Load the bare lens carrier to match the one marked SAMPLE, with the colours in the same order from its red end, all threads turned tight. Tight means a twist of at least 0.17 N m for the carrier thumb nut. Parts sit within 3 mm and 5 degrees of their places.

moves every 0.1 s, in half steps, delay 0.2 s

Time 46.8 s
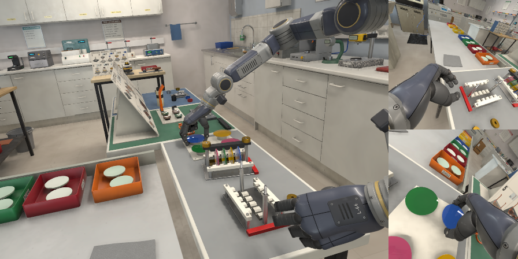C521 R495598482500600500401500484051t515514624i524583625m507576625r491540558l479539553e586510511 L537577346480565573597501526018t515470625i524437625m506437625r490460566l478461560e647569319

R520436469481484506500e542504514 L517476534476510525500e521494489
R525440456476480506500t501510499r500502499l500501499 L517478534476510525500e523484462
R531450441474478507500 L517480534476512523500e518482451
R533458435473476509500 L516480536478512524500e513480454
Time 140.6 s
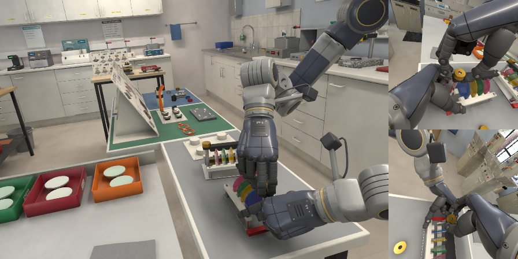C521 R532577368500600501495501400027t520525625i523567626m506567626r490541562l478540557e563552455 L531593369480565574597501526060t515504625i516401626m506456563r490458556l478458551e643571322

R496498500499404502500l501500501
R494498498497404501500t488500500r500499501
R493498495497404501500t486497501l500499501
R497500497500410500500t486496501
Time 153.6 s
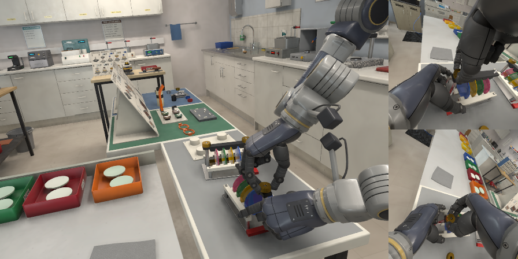C521 R531577368500600500401500515017t516529624i523562625m506561625r490543556l478542551e569558435 L531593369480565574597501526061t516504625i516401626m506455563r489457556l478458551e643571322

R499498502500458500500t500499500i500502500m500502500e499504536
R502498501500424500500t500498500i500503500m500503500
R504498501500408500500t500499499
R504498501500404500500e511502568
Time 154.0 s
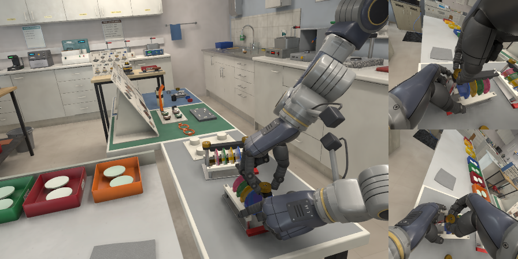C521 R531577368500600500400500493021t516526624i523563625m506562626r490543556l478542551e570559442 L531593369480564574597501526061t516504625i516401626m506455563r489457556l478458551e643571322

R503500499497404501500t500501500i500501500m500503500r500499501l500499501
R503498497497404501500i500501500r500499502 Lt502467500i500538501
R504498500498404499500l501498502
R504498500498406499500i500501500r500499506l501499505
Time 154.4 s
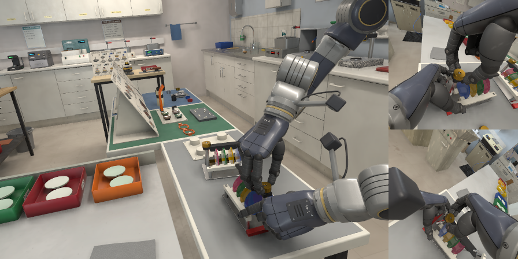C521 R531577368500600501424500435024t516526624i523565625m506564625r490543556l478541551e571559453 L531593369480565574597501526061t516504625i516401626m506455563r489457556l478458551e643571322

R503498499498406499500t499500500
R503498499498404499500r500499503l500500503
R504498500498404499500r500500502l500500502
R504498500498404499500r500500502
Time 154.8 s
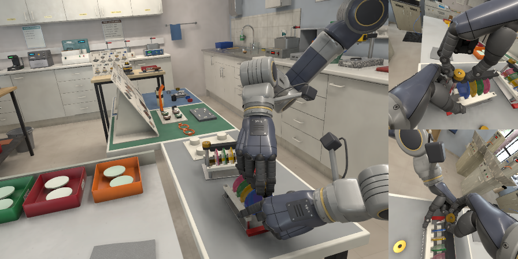C521 R531577368500600501495501400025t515527624i523566625m506566625r490541562l479540556e561550458 L531593369480565574597501525061t516504625i516401626m506455563r489457556l478458551e643571322

R503498499498406499500r500500502l500500502
R503498499500406500500r500500502e451440439
R504498500500406500500r500500502l500500502
R504496501500412500500
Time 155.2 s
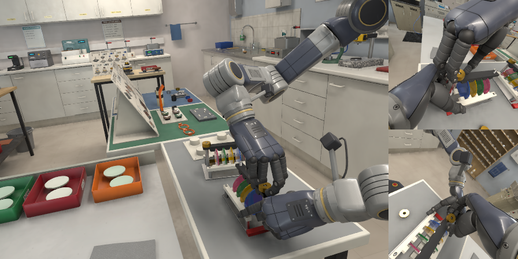C521 R531577368500600500563500422025t515527624i523566625m506566625r490541564l478539558e551538447 L531593369480565574597501525061t516504625i516401626m506455563r489457556l478458551e643571322

R504496500500446500500r500499501
R503498499l501500500
hold
Rt500501500
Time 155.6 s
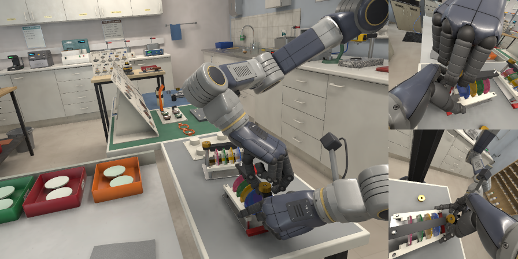C521 R531576368500600500593500463025t515526624i523566625m506566625r490541566l478539560e547531437 L531593369480564574597501525061t516504625i516401626m506455563r489457556l478458551e643571322

Rt501500500i500497500m500495500
Rt501500500i500496500
Rm500495500
Rt500501500i500501500m500499500
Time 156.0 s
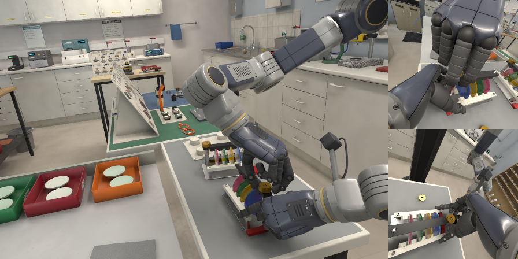C521 R531576368500600500593500463024t515526624i523565625m506564626r490540566l479539559e547531437 L531593369480565574597501525061t516504625i516401626m506455563r489457556l478458551e643571322

R501500503500508500500t500507499i500499500m500497499r500500499l500500499
R501500503500542500500t501513497i500496499m500495497r500500497l500500497
R502500501500576500500t501509498i500497499m500496498e521540568
R501500503500590500500m500495498r500500497
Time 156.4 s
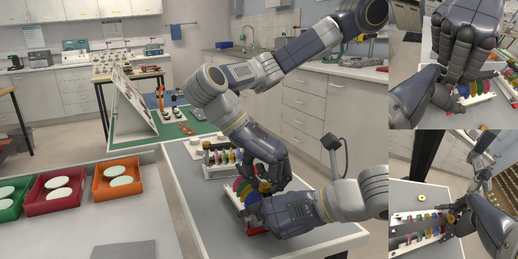C521 R531576368500600500592500461021t515527624i523564625m506562626r490540566l479539559e547532437 L531593369480564574597501525061t516504625i516401626m506455563r489457556l478458551e643571322

R501498503498594499500t502509498i499497499r500500497l501501498
R502498501497596501500t503510497i499496499m499493497l501501498
R502500501500594500500t503512497i499495499r500500497l501501498 Lt501467501
R502500501500594500500t503513496i499494498m499492496r500500497l500500498
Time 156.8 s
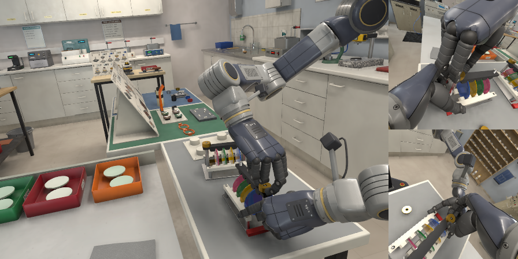C521 R531577368500600500542500409018t514529624i524563625m507562625r490540561l479540556e557545455 L531593369480565574597501525061t516504625i516401626m506455563r489457556l478458551e643571322

R502498501500594500500m500492497l500500498e544536519
R502498501500594500500t502514496i499493498m500492497r500501498l500500498
R502500501502594501500l500501498
R502498501502596501500
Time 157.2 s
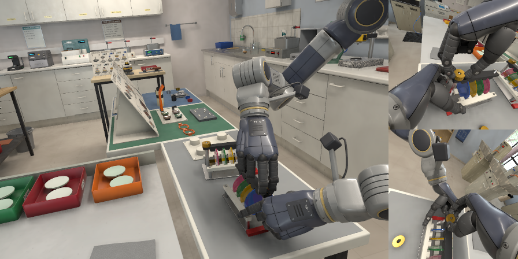C521 R531577368501600500471500404017t515530624i524562625m506561625r490540558l479541553e567554459 L531593369480565574597501526061t515504625i516401626m506455563r489457556l478458551e643570322

R502498501501596503500r499501499
R502500501501594503500e499510446
R501500503502594501500
R499498502502596501500t503514496r500501499
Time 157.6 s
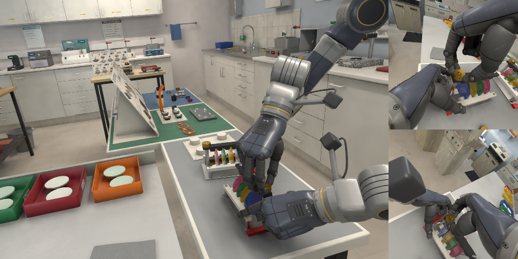C521 R531577368500600499415500448017t515530624i524562625m506561625r490541557l479541552e570559450 L531593369480564574597501526061t515504625i516401626m506455563r489457556l478458551e643571322

R501498503502588501500
R501498503502554501500
Rt502512497i499494498m500494498r500501499
Rt501510498i499495499m500495499
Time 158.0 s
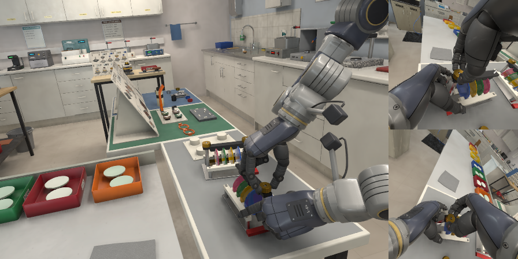C521 R531577368500600499400500506017t515529624i524562625m506561625r490542556l478541551e569558438 L531593369480564574597501525061t515504625i516401626m506455563r489457556l478458551e643571322

R501498503500500500500t502512497m500494498
Rt501510497m500496498
Rt500504499i500499499m500499499
R502498501500492500500t500499500i500501500m500501500
R500498500500460500500t500498500i500502500m500502500e499502538
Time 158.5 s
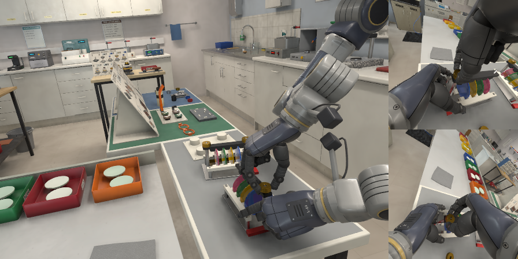C521 R531576368500600500401500515018t516528624i524562625m506560625r490543556l478541551e568557436 L531593369480564574597501526061t515504625i516401626m506455563r489457556l478458551e643571322

R500500500500424500500t500498500i500502500m500502500
R504500501500408500500i500502500
R504498500497404501500m500501500e512504571
R503498499497404501500t500501500i500501500m500503500r500499504l500499502
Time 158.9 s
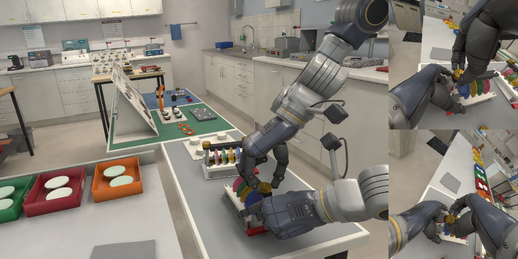C521 R530577368500600500401501484023t516525624i524564625m506562625r490543556l478541551e569558443 L531593369480564574597501525061t515504625i516401626m506455563r489457556l478458551e643571322

R503498499500406500500i500501500m500503500
R503498499500406500500i500501500m500503500r500499503l500498505
R504498500498404499500t499501500i500501500r500497504l500499503 Lt500467500i501538501
R504498501498404499500i500501500
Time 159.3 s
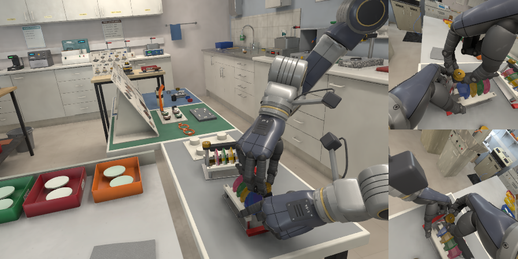C521 R531577368500600501437501423024t516526624i524565625m506565625r490542559l478541553e569557456 L531593369480565574597501526061t515504625i516401626m506455563r489457556l478458551e643571322

R502498501498406499500r500498503l501500502
R503498499498406499500r500500502
R503498497498406499500
R503496499498406499500r500501501l500500502e449444449
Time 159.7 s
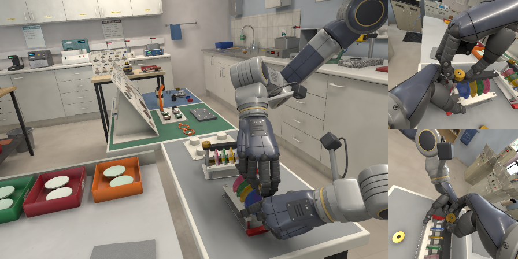C521 R531577368499600501513501401025t515527624i524566625m506567625r490539563l479539557e558546457 L531593369480565574597501526061t515504625i516401626m506455563r489457556l478458551e643571322

R504496501500406500500r500501501
R504498501500406500500r500501501
R503500499500412500500r500501501l500500501
R503498499500446500500
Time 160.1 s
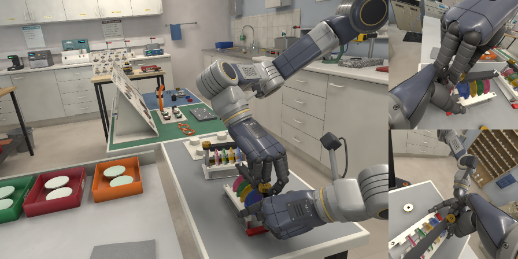C521 R531576368500600500576500435025t515527624i524566625m506567625r490540565l479539559e548535444 L531593369480565574597501526061t515504625i516401626m506455563r489457556l478458551e643571322

R502498501500482500500r500500501
hold
hold
Rt500504500i500497500m500496500
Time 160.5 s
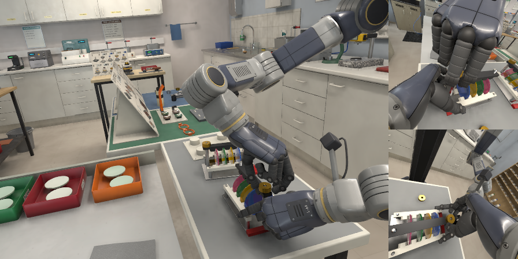C521 R531576368500600500593499464025t515526624i524566625m506567625r490540566l478539559e547531437 L531593369480564574597501526061t515504625i516401626m506455563r489457556l478458551e643571322

Rt500505500i500496500m500495500
Rt501500500i500496500m500495500
R504500500500508500500t500502500i500501500m500499500
R503500499500542500500t501508498i499499500m500498499r500500499l501500499e509520540
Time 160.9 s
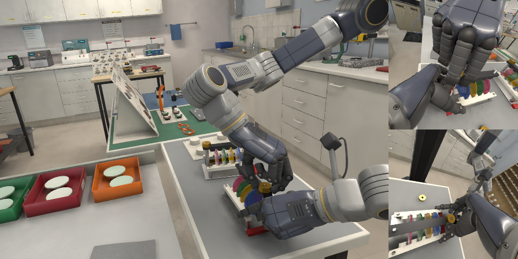C521 R531576368500600500593500463021t515528625i524564625m506564625r490540566l478539559e547531437 L531593369480564574597501526061t515504625i516401626m506455563r489457556l478458551e643571322

R502500501499576502500t501514497i499496499m500496498r500500497l501500497
R503500503500590500500t502517495i499493498m500494497
R504498501500594500500r500500497
R502498501500596500500t504516495i499493498m499492497r500500497l500500498e543546561
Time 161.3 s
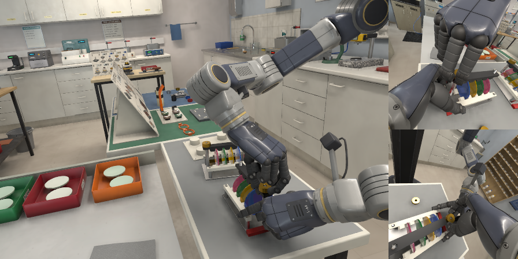C521 R531577368499600500572501430018t513529624i524563625m506562625r490540564l479539558e551538449 L531593369480564574597501526061t515504624i516402626m506455563r489457556l478458551e643571322

R503498499498596499500l500500498
R503498499498594499500r500500497l500501498
R503498499500594500500t504516496r500500497l501501498
R503498499500594500500
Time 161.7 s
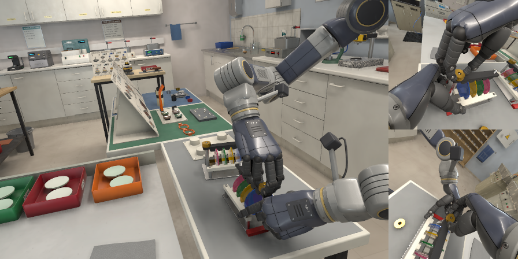C521 R531577368500600500507500400017t513530624i524563625m506561625r491540561l479540555e561549460 L531593369480564574597501526061t515504624i516402626m506455563r489457556l478458551e643571322

R503498499499594502500r500501498l500501498
R503498499499596502500
R503498499500596500500
R500498500502594501500t504516495r499501499l500501498e498508442
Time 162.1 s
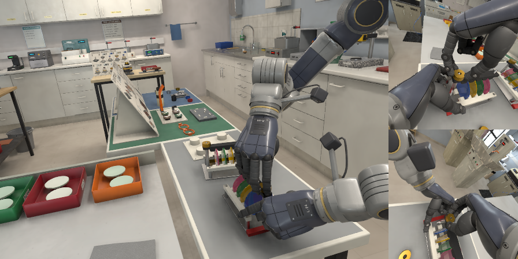C521 R531577368500600500439500421017t514530624i524563625m505561625r491540558l479541553e569557457 L531593369480565574597501526061t515504624i516401626m506455563r489457556l478458551e643571322

R500500500502594501500
R500498500501596503500e483490425
R500498500501590503500i498492498m500495498r500501499
R500498500502556501500
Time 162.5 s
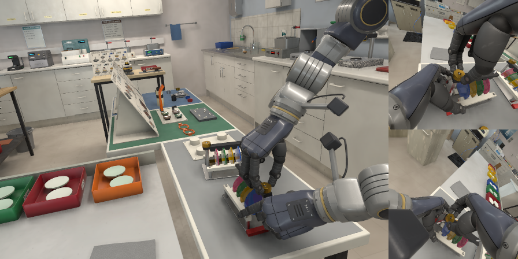C521 R531577368501600499404501472017t514530624i524563625m505560625r490541557l478542551e569558447 L531593369480565574597501526061t515504624i516401626m506455563r489457556l478458551e643571322

hold
hold
Rt503513497i499494498m500496498r500501500
R499498502502494501500t501504499i500498499m500499499
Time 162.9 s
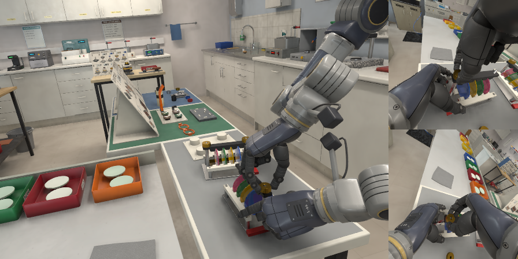C521 R531577368500600499401500514017t514530624i523562625m505561625r490542556l478542551e567556436 L531593369480564574597501526061t515504625i516401626m506455563r489457556l478458551e643571322

R498498499500460500500t500499500i500501500m500501500r500499500
R498498499500422500500t500498500i500502500m500502500r500499500e507510567
R502498501499408502500t500498499i500504500m500504500
R504500501499406502500m500503500e509500572
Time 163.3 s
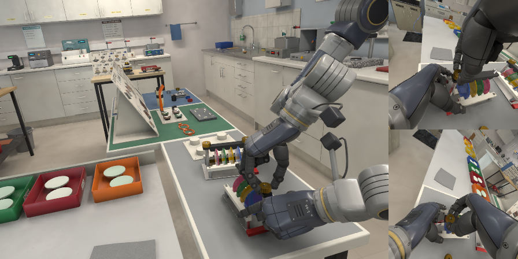C521 R531576368501600500400501501019t514528625i523563625m505561624r490542556l478542551e567557439 L531593369480564574597501526061t515504625i516401626m506455563r489457556l478458551e643571322

R503500499500404500500t500499500 Lt502467501
R502498501500404500500t500500501m500502500r500499502l500498502
R504500501500406500500t500501500r500499503l500499503
R504500501498406499500t501501500m501502501r500499507l501498506
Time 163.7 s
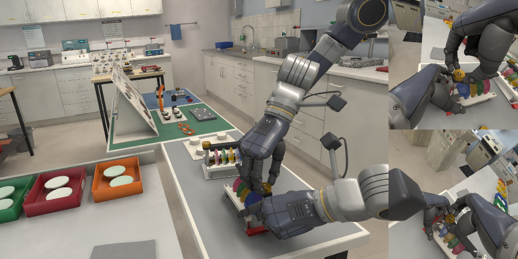C521 R531576368500600501430500428026t514525624i523567625m505565625r490542556l478542551e568555457 L531593369480564574597501526061t515504625i516401626m506455563r489457556l478458551e643571322

R503498499498404499500t501501500l500500504
R503498499498404499500r500500504l500499502
R503498499498406499500r500500502l500500502
R502498501500406500500r500500502
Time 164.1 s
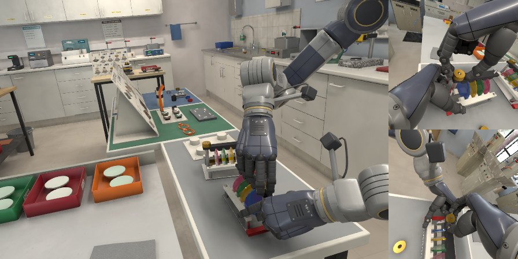C521 R531577368499600501495501400026t515526624i523567625m506567625r490540563l478540556e560547460 L531593369480565574597501526061t515504625i516401626m506455563r489457556l478458551e643571322

R504498500500406500500r500500502
R504498500500404500500l500500502e454444434
R502498501500404500500
R502498501500412500500
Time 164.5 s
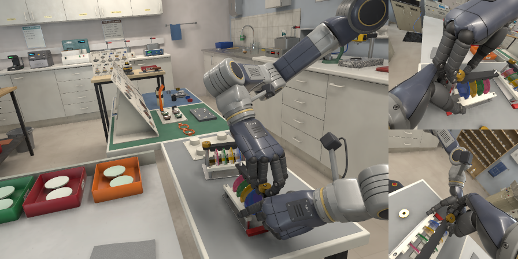C521 R531577368500600500563500422026t515527625i523567625m506567626r490540565l478540558e550537448 L531593369480565574597501526061t515505625i516402626m506455563r489457556l478458551e643571322

R504498500500448500500l501499501
R504498501500484500500
hold
R501498503500500500500
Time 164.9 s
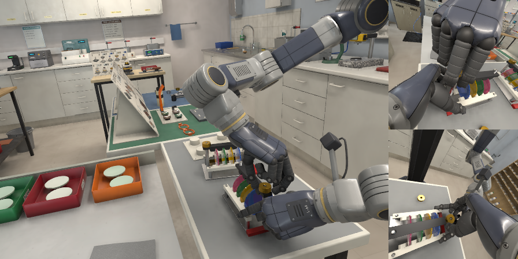C521 R531576368500600500593500463026t515526625i523567625m506567626r490540566l479539560e546530437 L531593369480564574597501526061t515505625i516402626m506455563r489457556l478458551e643571322

hold
hold
Rt500505500i500497500m500495500
R502500501t500506500i500496500m500494500
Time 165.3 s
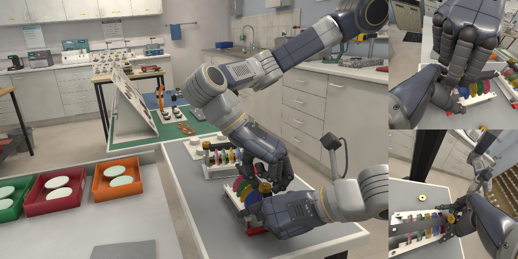C521 R531576368500600500593500464026t515526625i523567625m506567626r490540566l479539560e546530437 L531593369480564574597501526061t515505625i516402626m506455563r489457556l478458551e643571322

Rt500501500i500496500m500494500
R504500500500508500500t500503499m500499499
R503500499500542500500t500509497m500497498l500500499
R502500501500576500500t501516496i500497499m500495498r500500497l500500497e519538569
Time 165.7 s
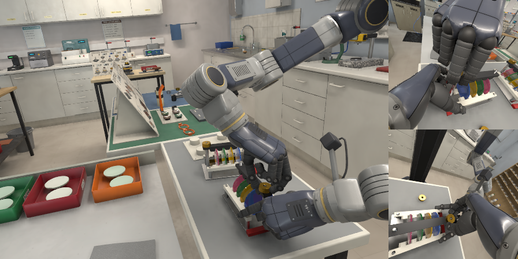C521 R531576368500600500593500463020t515527625i523563625m506562626r490540566l479539560e546530437 L531593369480564574597501526061t515505625i516402626m506455563r489457556l478458551e643571322

R503500503500592500500t502519495i499494498m499493497
R504498501500594500500t504517495r500500497l501500497
R504498500500594500500i499493498m500492497r500500497l501501497
R504500500500594500500e545542551
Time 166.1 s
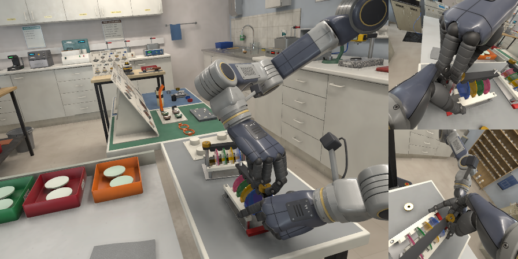C521 R531577368500600500557500418017t513530624i524563625m506562625r491540563l479539557e550537450 L531593369480565574597501526061t515505625i516402626m506455563r489457556l478458551e643571322

R504500500498594499500r500500497l500500498
R504498500500594500500t505516495r499500497l500500498
R504498500500594500500
R504500500499594502500
